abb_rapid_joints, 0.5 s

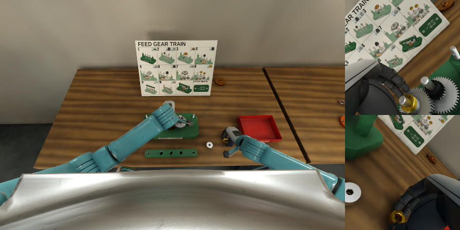R joints -2 49 -47 106 -5 -47 66, 324 -273 21, 0 0 -100, 100 0 0, 20, tips 15 29 125, 24 64 126, 6 64 125. L joints 20 5 -54 94 -12 -80 56, 412 6 110, 0 0 -100, -100 -1 0, 38, tips 15 -20 124, 24 -73 125, 6 -74 125. Torso joints 516. Base. Camera 86 -1 697, 50 -1 -87, -1 -100 0
T_ROB_R: MoveAbsJ [-1.6,49.3,-46.5,106.1,-4.8,-46.6,66.4], vmax, fine, tool0;
T_ROB_R: g_MoveTo 20.4;
T_ROB_R: Set_thumb [15.1,28.8,124.6];
T_ROB_R: Set_index [23.6,64.0,125.6];
T_ROB_R: Set_middle [5.6,64.4,124.9];
T_ROB_L: MoveAbsJ [20.4,5.1,-54.1,94.2,-12.0,-80.0,55.9], vmax, fine, tool0;
T_ROB_L: g_MoveTo 37.9;
T_ROB_L: Set_thumb [14.9,-20.4,124.0];
T_ROB_L: Set_index [24.0,-73.2,125.4];
T_ROB_L: Set_middle [6.4,-73.6,125.4];
Set_torso [516.4];
Set_base [0.0,0.0,0.0];

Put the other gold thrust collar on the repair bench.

T_ROB_R: MoveAbsJ [-1.7,48.3,-46.6,104.2,-5.7,-45.4,66.6], vmax, fine, tool0;
T_ROB_R: g_MoveTo 5.6;
T_ROB_R: Set_thumb [15.2,42.1,120.4];
T_ROB_R: Set_index [22.7,56.0,122.9];
T_ROB_R: Set_middle [5.6,57.5,122.3];
T_ROB_L: MoveAbsJ [20.5,5.1,-54.1,94.1,-12.0,-80.0,55.9], vmax, fine, tool0;
T_ROB_L: g_MoveTo 37.1;
T_ROB_L: Set_thumb [15.0,-21.4,124.0];
T_ROB_L: Set_index [23.9,-71.7,125.4];
T_ROB_L: Set_middle [6.4,-72.1,125.4];
Set_base [-0.2,-0.1,0.0];
